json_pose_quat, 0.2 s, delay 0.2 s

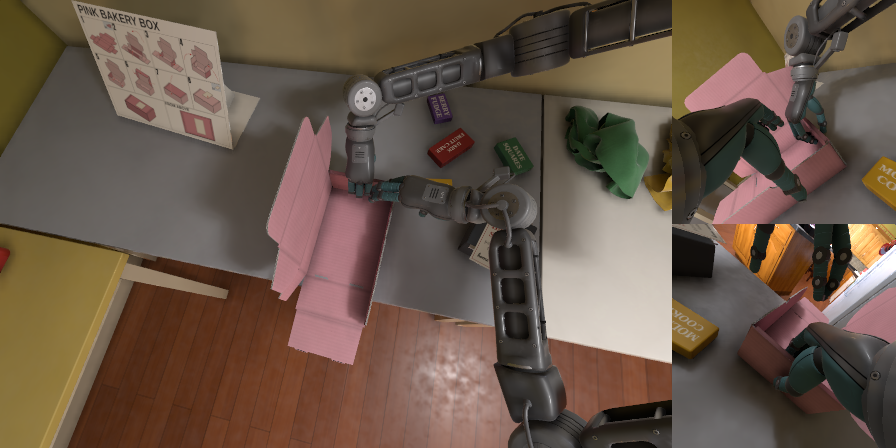R 585 -13 829, 1 0 -100, -19 98 0, 19, tips 16 33 124, 21 68 126, 4 66 126, -12 63 123. L 491 50 917, 37 -3 -93, -92 12 -37, 96, tips 15 12 123, 21 -104 125, 4 -106 126, -12 -107 122. Base. Camera 502 321 1545, 17 -28 -95, -96 -27 -9
{"right": {"position": [0.585, -0.013, 0.829], "rotation": [0.005, -0.097, 0.995, 0.000], "gripper": 0.019, "thumb": [0.016, 0.033, 0.124], "index": [0.021, 0.068, 0.126], "middle": [0.004, 0.066, 0.126], "ring": [-0.012, 0.063, 0.123]}, "left": {"position": [0.491, 0.050, 0.917], "rotation": [0.131, -0.650, 0.736, -0.137], "gripper": 0.096, "thumb": [0.015, 0.012, 0.123], "index": [0.021, -0.104, 0.125], "middle": [0.004, -0.106, 0.126], "ring": [-0.012, -0.107, 0.122]}, "base": [0.000, 0.000, 0.000]}

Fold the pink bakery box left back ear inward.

{"right": {"gripper": 0.051, "thumb": [0.015, 0.014, 0.124], "index": [0.021, 0.080, 0.125], "middle": [0.004, 0.081, 0.125], "ring": [-0.012, 0.080, 0.122]}, "left": {"position": [0.485, 0.095, 0.924], "rotation": [0.113, -0.605, 0.777, -0.133], "thumb": [0.015, 0.013, 0.124], "index": [0.021, -0.105, 0.125], "middle": [0.004, -0.106, 0.125]}}
